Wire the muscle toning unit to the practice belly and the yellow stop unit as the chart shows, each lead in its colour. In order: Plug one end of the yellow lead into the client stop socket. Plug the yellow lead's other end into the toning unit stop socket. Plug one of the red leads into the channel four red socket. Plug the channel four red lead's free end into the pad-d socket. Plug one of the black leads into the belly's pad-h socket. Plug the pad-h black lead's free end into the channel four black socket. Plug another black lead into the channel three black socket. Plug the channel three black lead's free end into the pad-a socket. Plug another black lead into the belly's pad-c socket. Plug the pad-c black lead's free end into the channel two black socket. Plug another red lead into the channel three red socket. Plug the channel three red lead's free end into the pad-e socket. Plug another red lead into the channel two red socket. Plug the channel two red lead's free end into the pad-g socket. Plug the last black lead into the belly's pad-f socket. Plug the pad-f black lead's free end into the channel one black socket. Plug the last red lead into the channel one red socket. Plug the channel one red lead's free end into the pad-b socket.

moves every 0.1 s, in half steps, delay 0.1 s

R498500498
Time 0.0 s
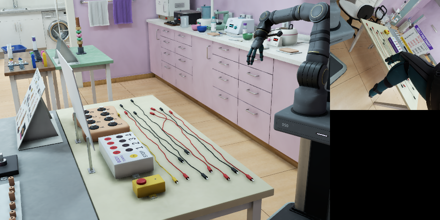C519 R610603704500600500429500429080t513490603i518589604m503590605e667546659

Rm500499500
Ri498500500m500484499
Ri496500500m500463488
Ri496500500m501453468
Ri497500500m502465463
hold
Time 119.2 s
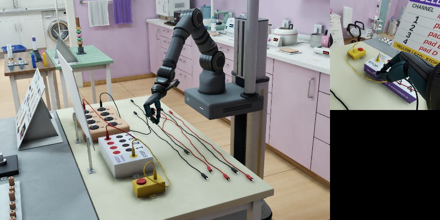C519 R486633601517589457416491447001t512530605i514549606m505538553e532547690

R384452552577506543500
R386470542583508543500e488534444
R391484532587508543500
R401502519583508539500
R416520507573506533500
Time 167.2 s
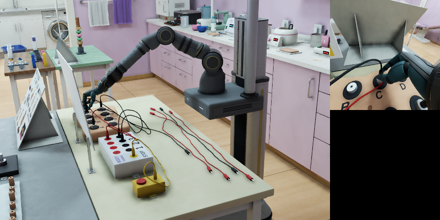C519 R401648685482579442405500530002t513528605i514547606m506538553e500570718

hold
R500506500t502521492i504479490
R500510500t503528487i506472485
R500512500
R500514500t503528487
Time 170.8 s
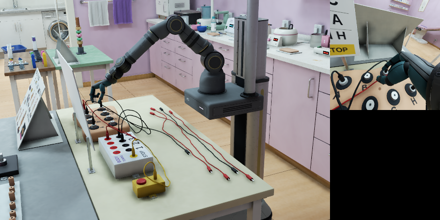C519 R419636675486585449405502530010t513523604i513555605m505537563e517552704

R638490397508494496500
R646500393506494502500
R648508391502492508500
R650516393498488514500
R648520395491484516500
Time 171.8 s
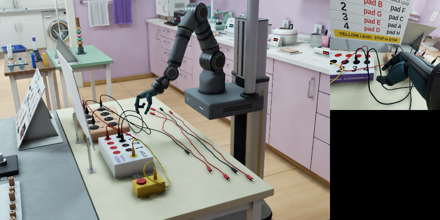C519 R478640633488579440401492509010t513523604i513555605m505537563e536543697

R631556413460450489500
R619564420459448483500
R607570428459448481500
R596580435461454483500
R586586443467462485500
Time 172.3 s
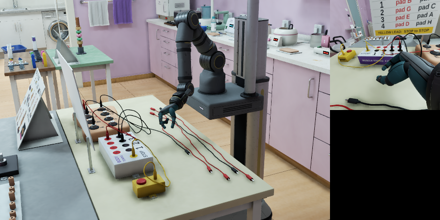C519 R505652616518560422403498476010t513523604i513555605m505537563e520556688

R564580456478476491500
R539564471
R516540487
hold
R498506500500500500500
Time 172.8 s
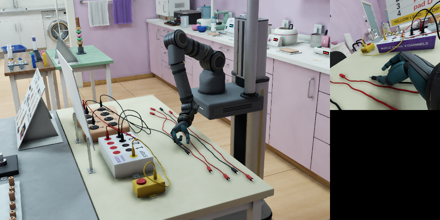C519 R517665608532548419407499463010t513523604i513555605m505537563e512572680

hold
hold
hold
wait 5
R500498498
R502500492498500498500t501507498i501493498m500500499
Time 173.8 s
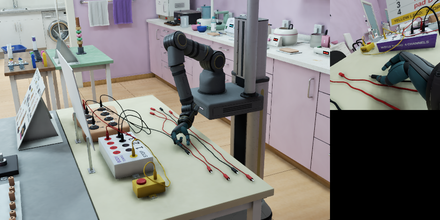C519 R516665608532549419407499463010t513523604i513555605m505537563e512572680

R507504480494498496500t500502500i500499500m500499500
R509510470490498496500t500505499i500496499m500500499e499528480
R509520470488498494500t501513496i502488496m500500498
R507528474488500496500t499499501i499501501m500500501
R504530486492500496500t500502500i500499500m500500501
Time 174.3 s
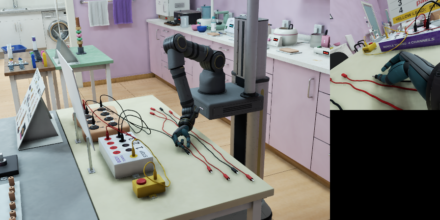C519 R518667603534544417407500462000t514533602i514546603m505537561e511577676

R502522494t501508497i501492497m500500498
R500514500t499495501i499504501m500501500
Rt498494502i499506502m500500501
Rt497493502i499506502
Rt498496501i499504501
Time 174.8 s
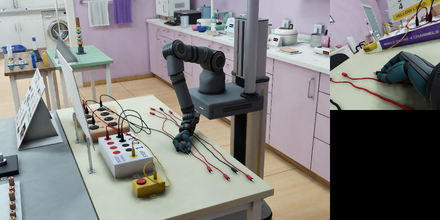C519 R518671602534541415407500463004t514527604i513551605m505537562e510581675

Ri499504501
Ri499504501
Rt498505500i500497501
Rt499506500i500495500
Rt499507500i501494500
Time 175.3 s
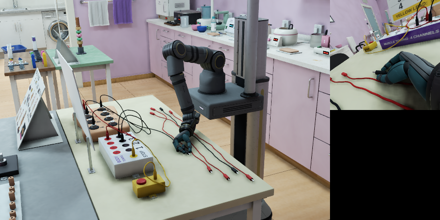C519 R518671602534541415407500463004t514527605i513551606m505536562e510581675

Rt499503499i501494499
Rt499508497i501491497m500500499
Rt500513495i502486495m500500497
Rt500517495i502483494
Rt500516495m500500497
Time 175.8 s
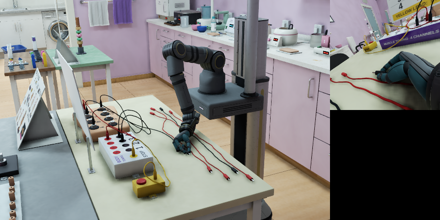C519 R518671602534541415407500463001t514529605i514548606m505537561e510581675

Ri503484494m500500497
hold
R500492502
R498476502m500500497
R488444500504498504500
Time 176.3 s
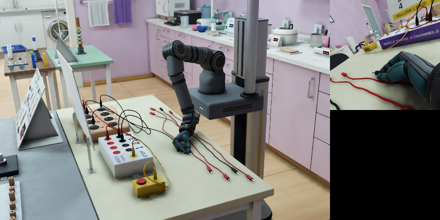C519 R518671602534541415407500463001t514529605i514548606m505537557e510580676

R474410495512494508500t500512496i501488496
R458386491521490519500t500509497i500491497m500501498
R446378488531486527500i501491497m500501499
R436386486537484533500t501510497i502490497
R428398485543484538500t501509498i501491497m500500501
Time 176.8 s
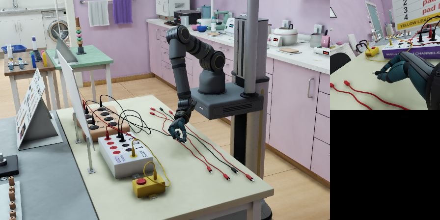C519 R512652600534554423410495457002t512529605i513548606m505538554e520558685

R423406483547484540500i501491497
R415412483549484540500
R407418483549484540500t502511497i502490497
R397424482551484540500t501510497i501491497
R391434482555486542500t501511497i502490497
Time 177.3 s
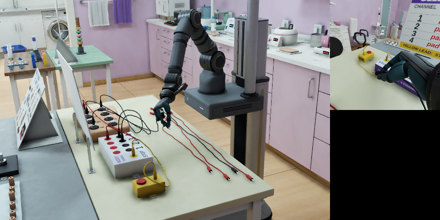C519 R495635597522583449418487444002t513529605i513548606m505538555e530548690

R387444480561490542500t501512496i502488496m500500499
R393456480564494544500t501513496i502487496
R401466480570496549500t501514496i502486495e503546424
R413478483572498551500t502515495i503484494m500500499
R425490483574500551500t502516495
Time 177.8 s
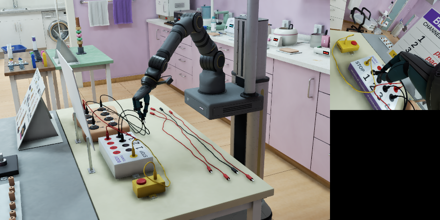C519 R472625594495600491427491433001t513529605i513548606m505538554e530555679

R436502486570504547500
R450512486563504540500
R464530491547504530500m500500499
R476554495529504519500
R486578498
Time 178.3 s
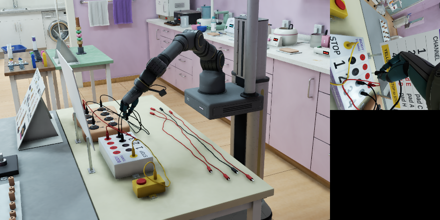C519 R460626593468588534427500432001t513529605i516548607m505538553e530573664

R492594500t502514495i500486495
R498592500t502510497i499490497
R500578502t502509497i499491497m500500501
R500552502m500500502
hold
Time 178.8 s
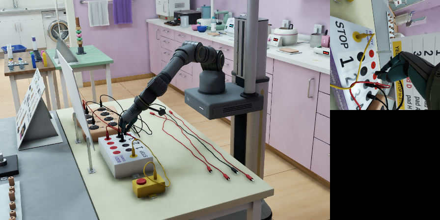C519 R458643592466586538426500433001t514529605i513548607m505537553e529581660

Rm500500502
hold
R500500502
hold
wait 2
R502504502494500506500
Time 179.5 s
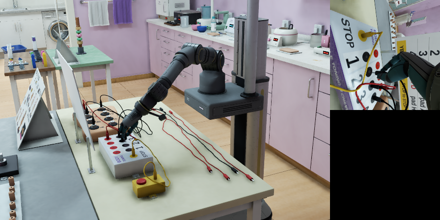C519 R459646592466586537426500433001t514529605i513548607m505537555e529581660

R504510504488500510500
R504514504
R502514504t500509498
R496512504
R494512504
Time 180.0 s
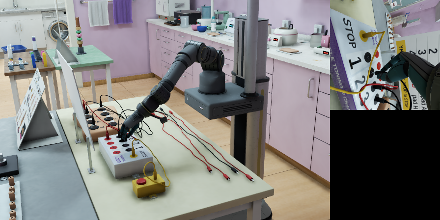C519 R459648593462587533426493433002t513528605i513548606m505537555e532579660

R494508502
R498508502
hold
R502504502
Rt501510497
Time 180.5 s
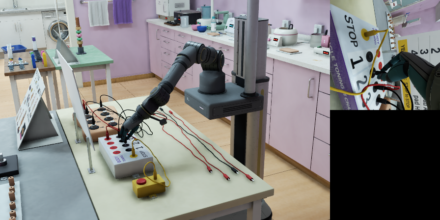C519 R458650593462587533426493433002t513529606i513548606m505537555e532580659

Rt501511496i502489496
Rt501513496i502488496m500500499
Rt501513496i503486495m500500498
Rt501514495i503485494
Rt501515495i502484494
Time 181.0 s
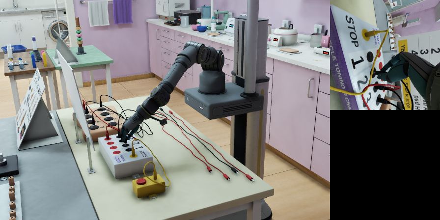C519 R459650593462587533426493433001t513529605i515548606m505538554e532580659

hold
hold
R498500502t502514496i503485495
Rt502515495i503484494
hold
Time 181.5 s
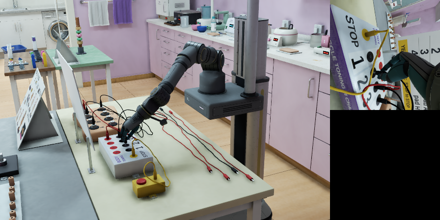C519 R458650593462587533426493433001t513529605i514548606m505537553e532580659

R500502502t503522491i504477489
R498506502498500502500t504530486i506470484
R498510502t504530485
R498512502496500504500
R500512502496500504500i506470483
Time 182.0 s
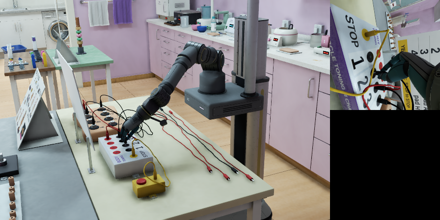C519 R458651592461586532426492433000t511530605i513548606m505537553e532580659

hold
R500506504498500502500
R500508504498500502500
R500510504498500504500
R500514504494500506500
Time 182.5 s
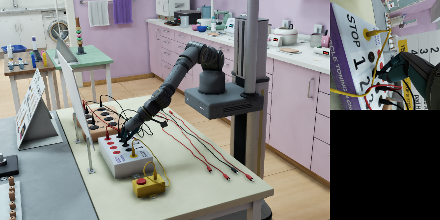C519 R459651593459586530427488433000t511531604i514548606m505537553e534580658

R500518504494500508500
R500522506492500508500t508528486
R500524506494500508500
R500524506496500504500
R498522506
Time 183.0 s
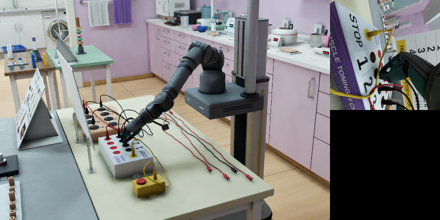C519 R459653593454585525428480434000t509531604i514548606m505537553e537580657

R498516506
R498512504502500496500
R496504502506500494500t510527487i506469483
R496502502506500492500
R496502502
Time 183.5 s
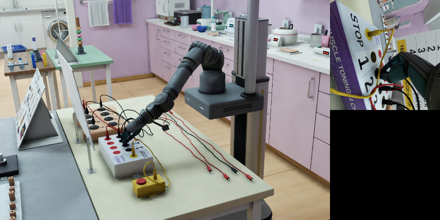C519 R459653593455585527427483433000t510531604i513548606m505537553e536580657

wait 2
Rt510528487
hold
Rt508522491i504476489
R498502504t502508498i501492498
R500498502t499500500i500501500
Rt500499500i500501500
R500496502t501498499i500501499
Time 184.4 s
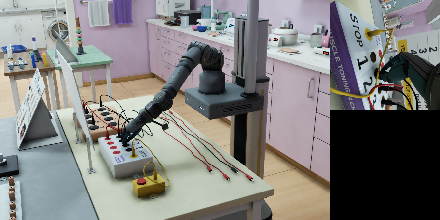C519 R459653593456586527427484433002t509529605i514551607m505537553e536580658

R502484500t501498499i500501499
R506464496t501495500i499505499m500500501
R516428491t501494500i499507499m500499504
R526396489t502496500i499504499
R538374491i500501500m500498504
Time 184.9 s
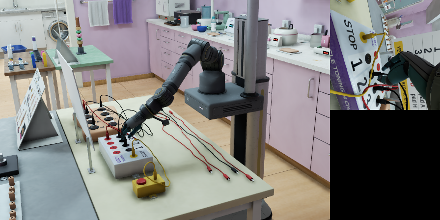C519 R461644591456586527427484433010t511524604i513557605m505537556e537575659

R548376500i500499500m500500505
R550408508
R546446514i500499500m500501503
R530478511
R514492508m500500501
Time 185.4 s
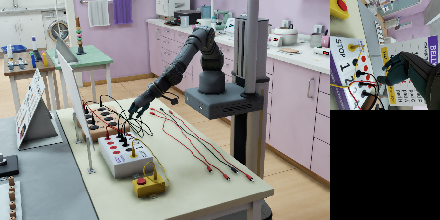C519 R470626592456586527427484433010t512523604i513556605m505536561e542563665

R504498504500500500500
hold
hold
hold
B501504500
B502515500
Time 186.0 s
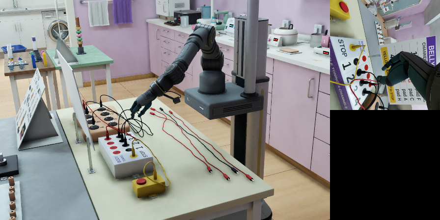C519 R471626592456586527427484433010t512523604i513556605m505536562e543562665

B505532500
B507547500
B508556500
B508556500
B507550500
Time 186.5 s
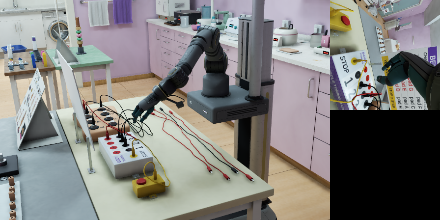C519 R475626573456586527427484433010t512523604i513556605m505536562e548562643

B506538500
B503521500
hold
hold
hold
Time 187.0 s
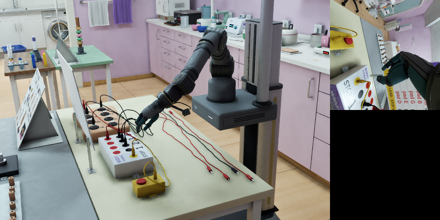C519 R478626561456586527427484433010t512523604i513556605m505536562e550562634

hold
hold
hold
R508500500494498494500
R520502499487496486500
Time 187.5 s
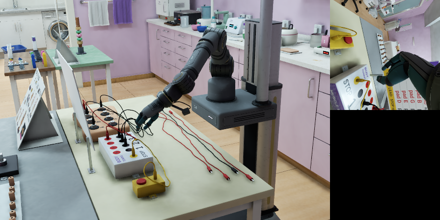C519 R478626561456586527427484433010t512523604i513556605m505536562e550562634

R540506499473490469500
R558510498460486455500
R580514499448486440500
R596520499440490430500
R612526500435496426500
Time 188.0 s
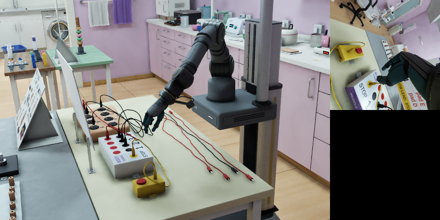C519 R489629560480598503429488431010t512523604i513556605m505536562e548553644

R622532500435504428500
R626538500436512434500
R624544502440520442500
R618550504446526450500
R610552506450530456500
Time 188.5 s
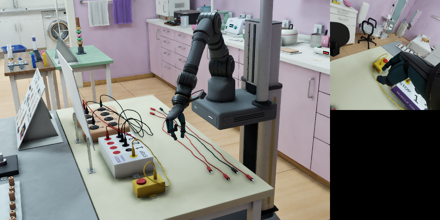C519 R516636558524588460421494440010t512523604i513556605m505536562e550548650

R602556506453532462500
R598560505453536466500
R594568505455538472500
R592574503459540479500
R586586501465536485500
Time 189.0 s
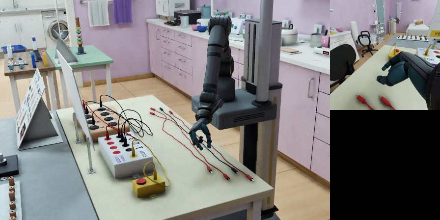C519 R537648558530562427408499462010t512523604i513556605m505536562e560554639

R578596497472532491500
R556586494482522495500
R534566491
R514538495
hold
